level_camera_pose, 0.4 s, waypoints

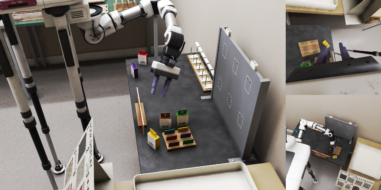R 29 752 961, -32 82 -47, -89 -44 -15, 37. Base. Camera 1769, -3 62 78, 100 5 0
R507688490468582453411456485037 B500500500

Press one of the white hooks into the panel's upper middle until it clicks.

R526696524471588463409463483037
